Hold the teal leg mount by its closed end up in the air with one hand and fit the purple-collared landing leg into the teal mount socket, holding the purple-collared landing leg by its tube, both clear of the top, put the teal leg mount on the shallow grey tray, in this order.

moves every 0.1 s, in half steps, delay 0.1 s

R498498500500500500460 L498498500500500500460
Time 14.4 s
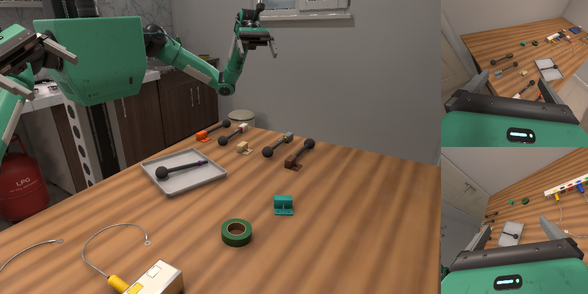C525 R418526396586548482460540418110e337586410 L532534514512553416402493481110e501579610

R500500502500500500460 L490502490504502497460
R504502501498500500460 L477510474509506492460
R512504500498498502460 L462520450514512489460
R518506499498498502469 L449528432520518486460
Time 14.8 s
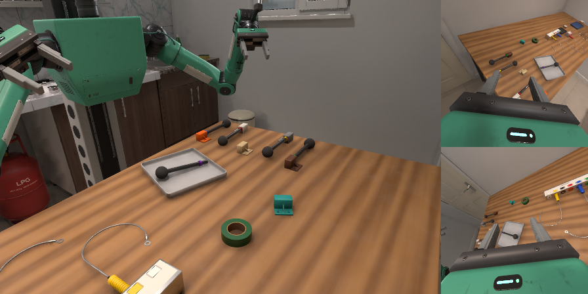C525 R419526396586548482460539417059e337586411 L529535510511556418401497484056e502578609

R522508500496498503500 L441532422521522484476e522490435
R526510499496498503500 L439532422523522483500e523488425
R530512498495498505500 L438532420523524483500e522484421
R535512500495496505500 L438532420521524484500e517484417
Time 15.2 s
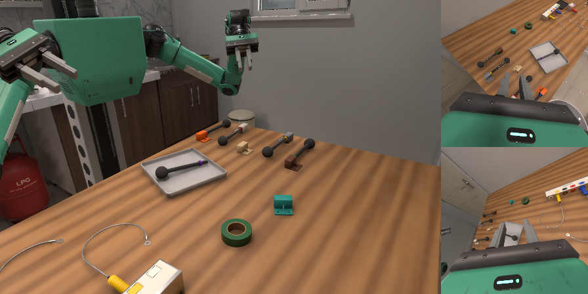C525 R424529396585550482460537416039e339585410 L518542493507568427400510500022e506575597

R535512502495496505500 L438532420522526486500e512486412
R535514500495496505500 L439532422522526488500e508486409
R536514499495498505500 L439532422520526488500e501486408
R536512499497496505500 L439532422520528488500e497486409
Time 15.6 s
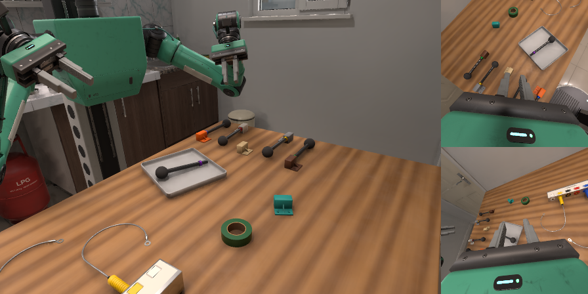C525 R432532395583553482461532414039e342584409 L505550476501579438404518521022e509571579

R537512501497496505500 L439530422519528490500
R535512502495496505500 L439530422519528490500
R535512500495496505500 L439530422519530492500e500458421
R535512500494496503500 L439530422519530492500e496456421
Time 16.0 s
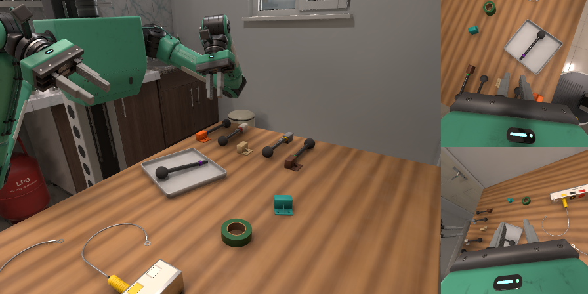C525 R440535395581555483462528412039e346583409 L492557458496587451412520543022e508568560

R535512502494498503500 L441532423517530495500
R533510502495498505500 L439538424517532495500
R529510501497496505500 L444546429516532497500
R527510501496496503500 L449558436514530497500
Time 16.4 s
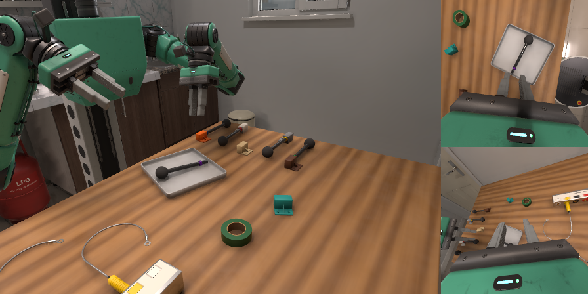C525 R447538395580558483464524410039e351582409 L480565442490593465425516565022e505560542

R525508502496498503500 L461566454514528499500
R523506502496498503500 L473570473512526500500
R517502503 L486562488508522501500e478520482
R511502504 L491548498506516501500
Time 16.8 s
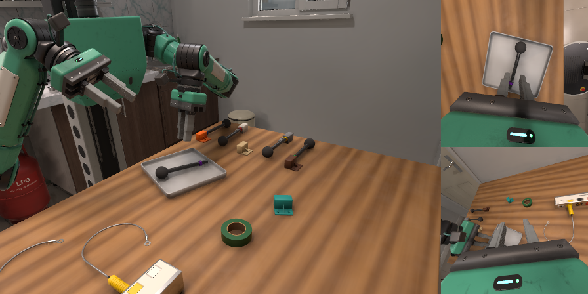C525 R452540394579559483465521409039e353581408 L472579433484596478440509579022e498560530

R505500503500500502500 L496528501
L498510502500502500500
hold
hold
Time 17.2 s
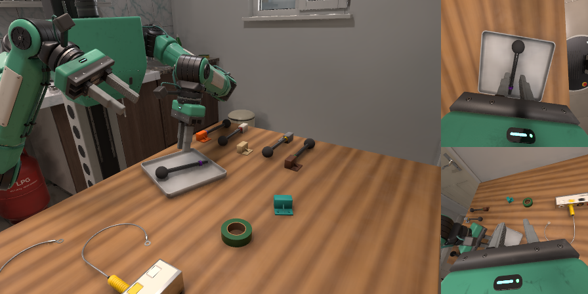C525 R453540394579560483465521409039e355581408 L471585432483597480444507583022e496562529

R500498502 L500498502500500500500
hold
R501496504
hold
hold
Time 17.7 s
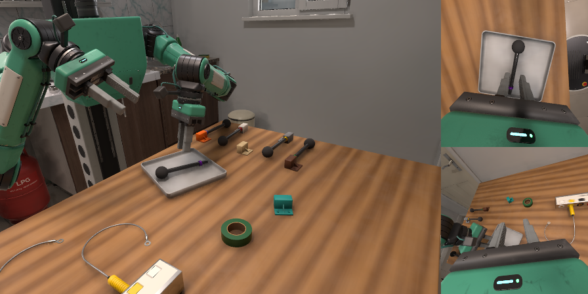C525 R453540394579560483465521409039e355581408 L471585432483597481444507583022e496562529

L498500502
L500514500
L499530496
R501498504 L497542496500502500500
L497544496
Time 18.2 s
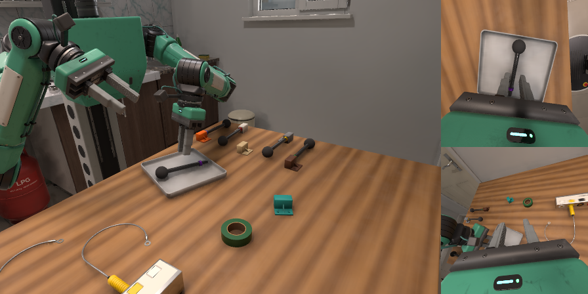C525 R453540394579560483465521409039e355581408 L471588431483597481444507583022e496564530

L498540498
L498534498
L496524501
L498514500
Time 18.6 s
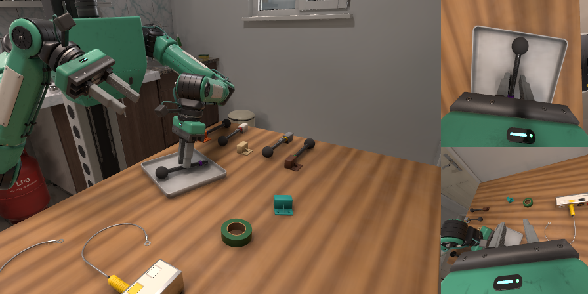C525 R454540394579560483465521409039e355581408 L471597430483597481445507583022e494567530

hold
hold
L498498502500500500478
hold
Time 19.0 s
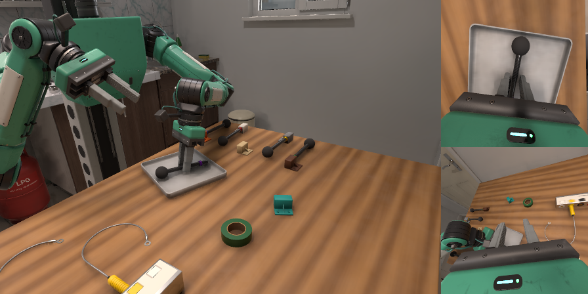C525 R454540394579560483465521409039e355581408 L471599430483597481445507583022e494568530

hold
L501498504
hold
hold
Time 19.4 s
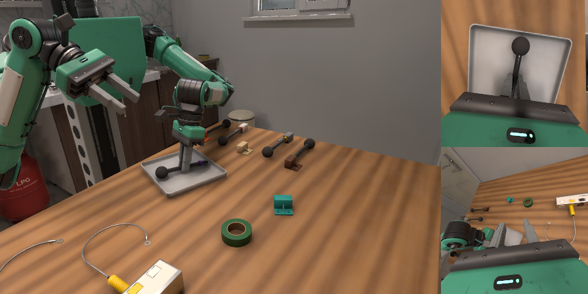C525 R454540394579560483465521409039e355581408 L471599430483597481445507583011e494568530

hold
hold
hold
L499496504
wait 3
R522504498496498503500 L501480504
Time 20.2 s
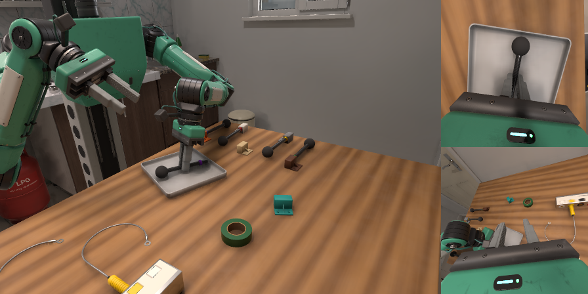C525 R454540394579560483465521409039e355581408 L471599431483597481445507583011e494568531

R548512493493494505500e535492504 L501460504
R577522490492492510500e555484502 L505438505500496500500e504478491
R595528486490490512500e565476502 L508426509500492502500e506476491
R603528483488488512500e571470501 L517426515501482504500
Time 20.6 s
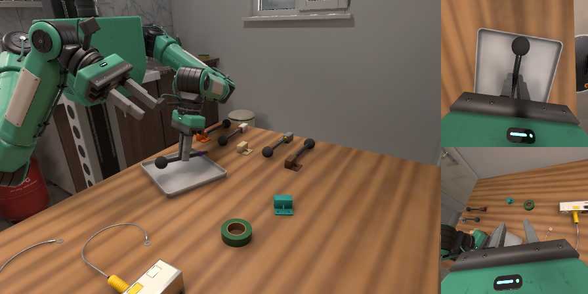C525 R465544392576563484468515406039e361579408 L471590431483597481443507582011e495565530

R603530483488488512500e574466505 L528434521501472504500
R605532487488488514500e575464508 L535446526501468506500
R606532488488488514500e578462512 L540452527501468508500
R603536495488488512500e577464518 L544460528501468508500e525484524
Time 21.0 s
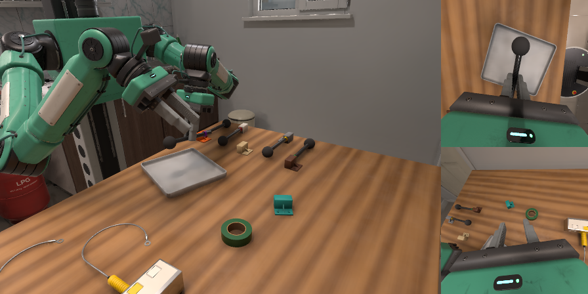C525 R487551388571569486476505403039e376572409 L477577435483596478428504570011e498561531

R602540501488488512500 L547466532501468508500e535470534
R600546510488488512500 L549470534501468506500e531476537
R597552517488486512500 L551474533501468508500e523488534
R586564516490486512500 L551476533501468508500
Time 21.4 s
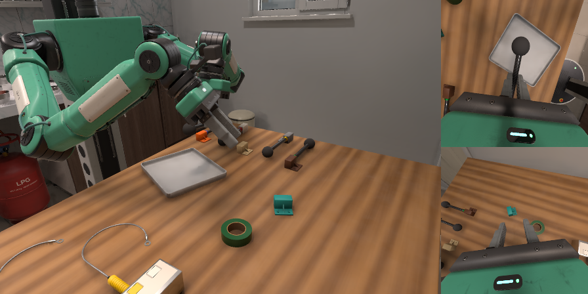C525 R509561388565575486485495401039e392565413 L488570441484595475414499551011e505557538

R574572513490488512500 L551476533501468508500
R554578508492488512500 L549476534501468508500
R539574503494490509500 L547478532501468508500e520486531
R522560500495492507500 L539482525501474506500e522476531
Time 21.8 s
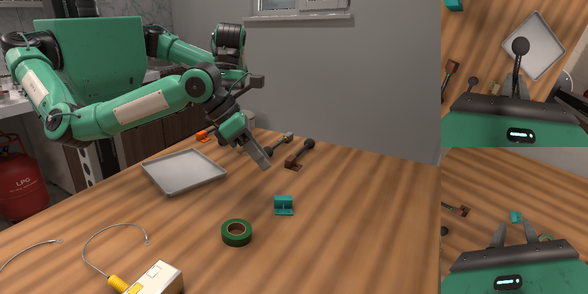C525 R524576390559580488495488401039e404559420 L498566448484595472405493529011e508555546

R512544500495494505500 L528486519501482506500e517478523
R504522499 L514490510
L503496504500496500500
hold
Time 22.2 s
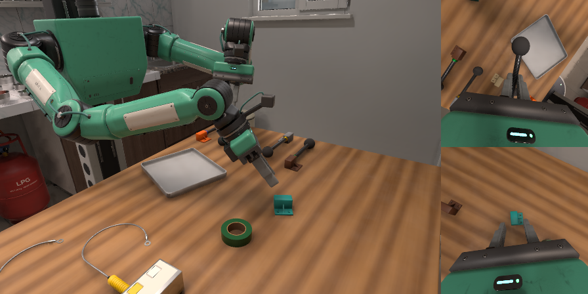C525 R527584390557581487499485401039e408558423 L504563451484594471402489518011e512552551

hold
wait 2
R496496501
R494496499 L496498499
hold
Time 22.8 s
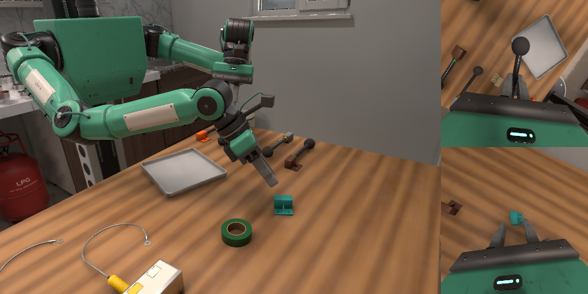C525 R526584389557581487499485401039e408558423 L504563451485594471402490518011e512552551

hold
hold
R502514502500502500500
R506530501502504500500
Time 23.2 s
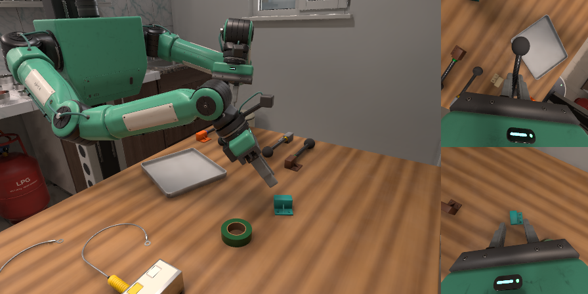C525 R526584389557581487499485401039e407559423 L504563451485594471402490518011e512552551

R508544501502506500500
R510544498500506498500
R510540498
R508530499500502500500
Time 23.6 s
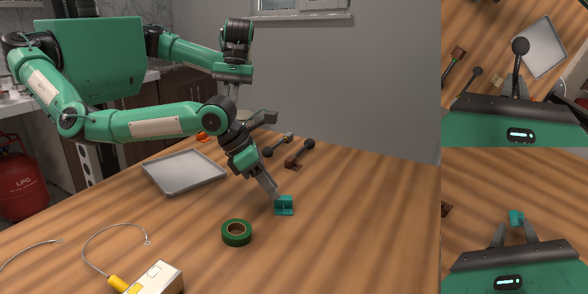C525 R529593389557581486495486401039e409560426 L504564451485594471402490518011e512552551

R504520501
R502512500
L498498500
hold
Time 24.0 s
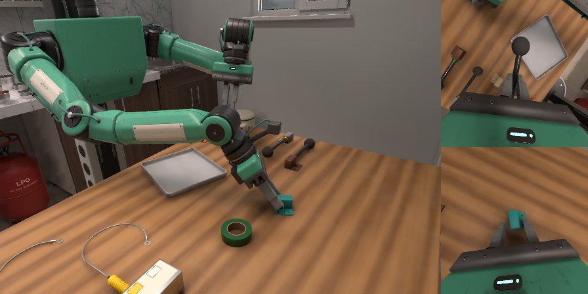C525 R530598388557581486494486401039e411560428 L504563451485594471402490518011e512552551

R496498503
R496498503500500500461
hold
hold
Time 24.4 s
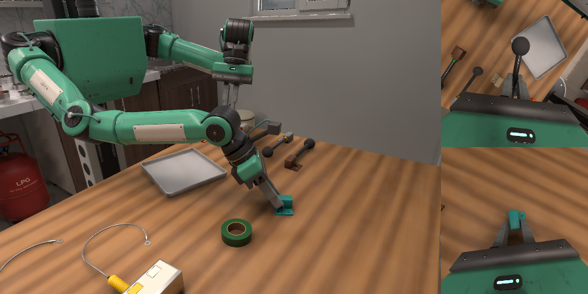C525 R530598388557581486494486401021e411560428 L504564451485594471402490518011e512552551

hold
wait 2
R496478501
R494454503
R487424508502502498500e498490490
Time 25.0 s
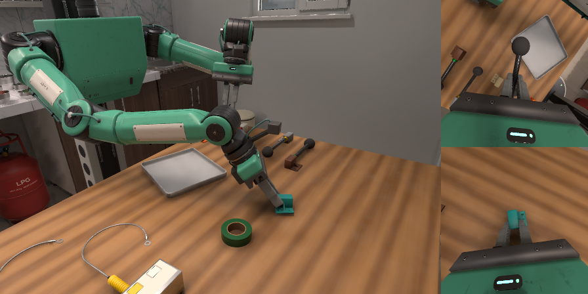C525 R530597389557581486494486401020e411559427 L504564451485594471402490518011e512552551

R477412517504508499500
R453418533508514499500
R432434549509518496500
R415460558511520496500
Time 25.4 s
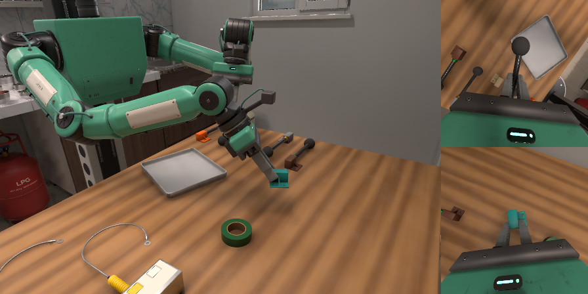C525 R525581392557581485489489401020e407560423 L504563451485594471402490518011e512552551

R410476564512522498500e446562492 L496498499
R408488566514522497500e447564502 L490500492501490504500
R408492566514524497500e447556500 L483502483501480506500
R408492564512524498500e440536485 L476506472501474508500
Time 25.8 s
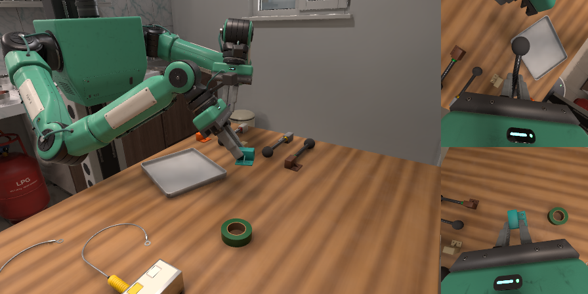C525 R507574405557580482474497404020e394573421 L503564450485594471402489515011e512552550

R407492566511522496500e441526480 L472506469499470508500
R407492566513522495500e438512471 L469506467500466510500
R407494568513522495500e439498465 L469506467500466510500
R408492566512522498500e442486462 L471506467500466512500
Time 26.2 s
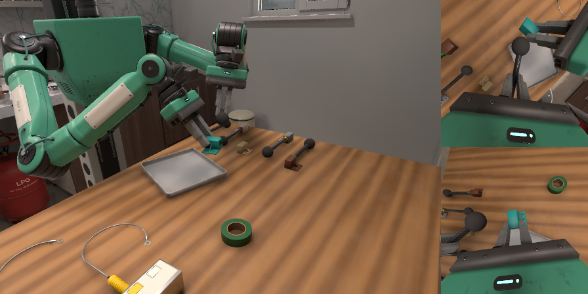C525 R488573419557580480458507409020e381580416 L498565444485594468402482494011e509554545

R410492565512522498500e446476459 L471508467500466510500
R418492562511520496500e453474464 L471508467500466510500
R425494557511518496500e459472467 L469508467500468512500
R436496549510516498500e469474473 L469506467500468512500
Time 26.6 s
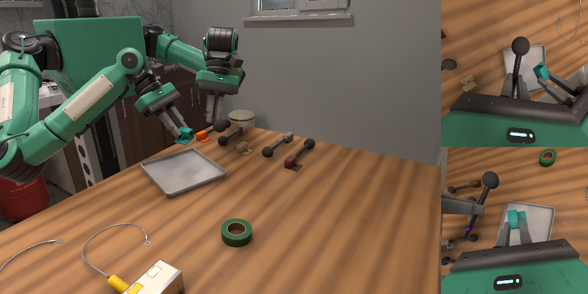C525 R470571432556580477445515418020e369576408 L492567436486593465408475470011e505557539

R446496540508512499500e477470476 L472506469500468512500
R461496530506508499500e482474479 L472506469500466512500
R475496519504506499500e489482486 L472506469500466512500
R488498510e497490494 L471506467500468512500
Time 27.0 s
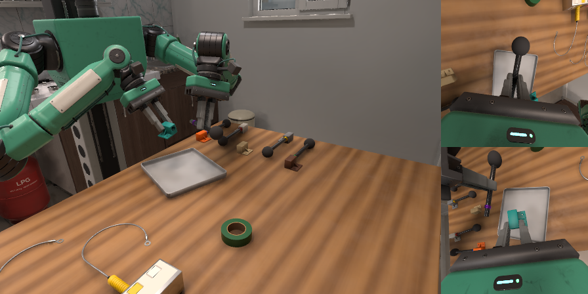C525 R458571440555580476438521424020e363570403 L486569429486591462421467449011e501559534

L472506469498470513500
L477504476498474511500
R500498502 L483502485499482508500
L493500493501490504500
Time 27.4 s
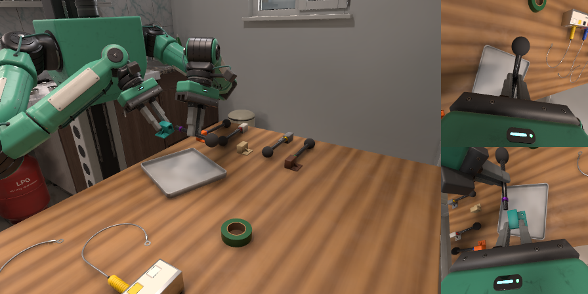C525 R457571441555580476437521425020e363569402 L480571422487590459437460433011e496561529

hold
hold
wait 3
R501498504
R501498506 L501496504
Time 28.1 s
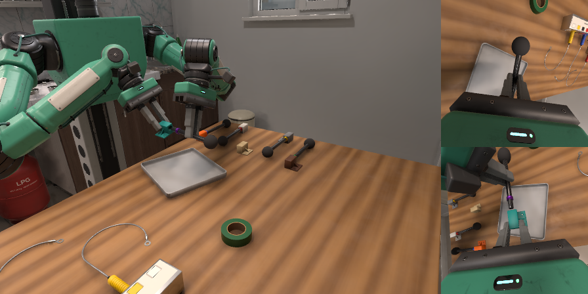C525 R457571441555580476437521425020e363569402 L479571421487590459441460430011e495561527

hold
hold
L498498502
hold
L495498505
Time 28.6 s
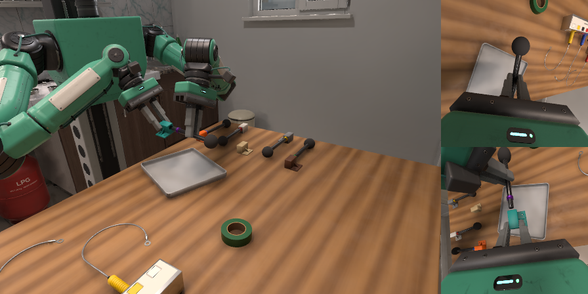C525 R457571441555580476437521425020e363569403 L480571421487590459440460431011e495561528

L491496506
L489496508
L491498508
L492498510
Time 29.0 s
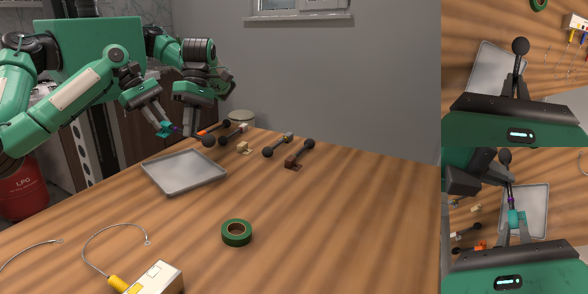C525 R457571441555580476437521425020e363569403 L478570422487590458440460431011e495562528

L492498510
L493498507
hold
hold
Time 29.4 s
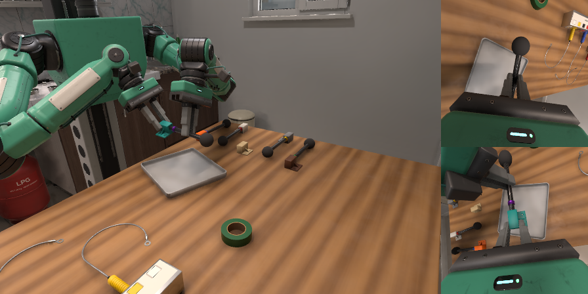C525 R457571441555580476437521425020e363569403 L477571423487590458441460431011e496562529

L491498508
L484498515
L479498520
R502498500 L477498520
L475498521500502502500
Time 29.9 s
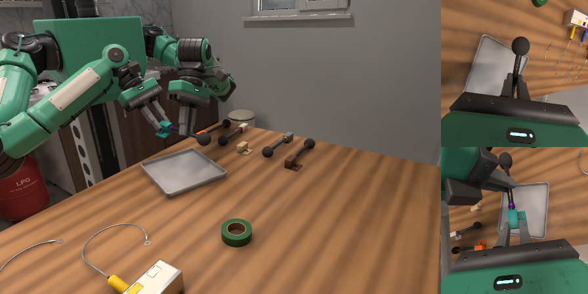C525 R457571442555581477437521425020e363569403 L475570425488590458441460430011e496563530

L471498522
L471498520
L477498517
L478498514
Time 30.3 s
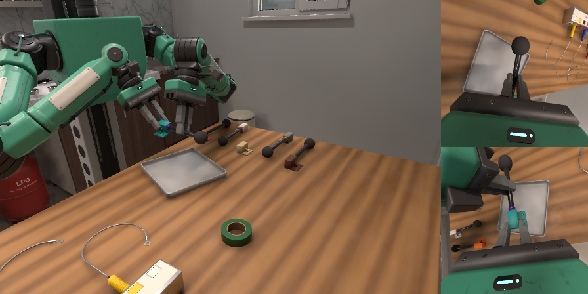C525 R455571443554581477437521425020e363569403 L473570427489590457441459430011e496565531

hold
hold
hold
L491498504
L499498496
